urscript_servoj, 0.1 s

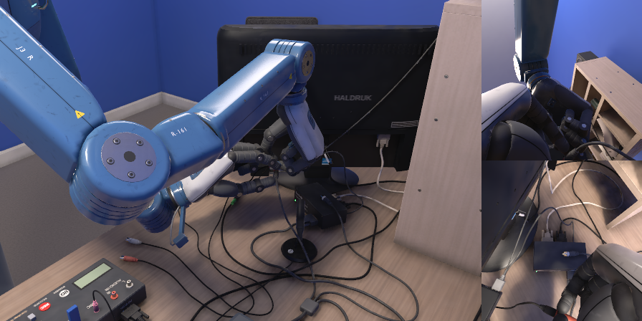R joints 44 28 -54 94 47 -93 68, 680 -90 142, -47 25 -85, 82 -23 -52, 0, tips 25 52 154, 27 75 156, 9 64 89, -14 61 79, -31 59 72. L joints 10 -2 -61 74 -109 -74 105, 659 -133 155, 95 18 -24, -24 0 -97, 8, tips 21 -45 177, 22 -87 178, 9 -62 106, -14 -57 94, -31 -56 85. Torso joints 506. Camera 480 -973 659, 12 87 -48, 99 -13 0
servoj([0.7664, 0.4877, -0.9423, 1.6420, 0.8273, -1.6277, 1.1890]) # right
rq_move(255) # right
set_thumb([0.025, 0.052, 0.154]) # right
set_index([0.027, 0.075, 0.156]) # right
set_middle([0.009, 0.064, 0.089]) # right
set_ring([-0.014, 0.061, 0.079]) # right
set_little([-0.031, 0.059, 0.072]) # right
servoj([0.1825, -0.0339, -1.0703, 1.2929, -1.9075, -1.2998, 1.8257]) # left
rq_move(241) # left
set_thumb([0.021, -0.045, 0.177]) # left
set_index([0.022, -0.087, 0.178]) # left
set_middle([0.009, -0.062, 0.106]) # left
set_ring([-0.014, -0.057, 0.094]) # left
set_little([-0.031, -0.056, 0.085]) # left
set_torso([0.506])

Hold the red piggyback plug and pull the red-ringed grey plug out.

servoj([0.7667, 0.4872, -0.9425, 1.6415, 0.8274, -1.6287, 1.1895]) # right
set_thumb([0.027, 0.068, 0.147]) # right
set_index([0.031, 0.056, 0.143]) # right
set_ring([-0.014, 0.062, 0.079]) # right
servoj([0.2121, -0.0249, -1.0913, 1.2824, -1.8653, -1.3080, 1.8240]) # left
set_thumb([0.022, -0.046, 0.177]) # left
set_middle([0.009, -0.061, 0.106]) # left
set_ring([-0.015, -0.057, 0.093]) # left
set_little([-0.030, -0.056, 0.084]) # left
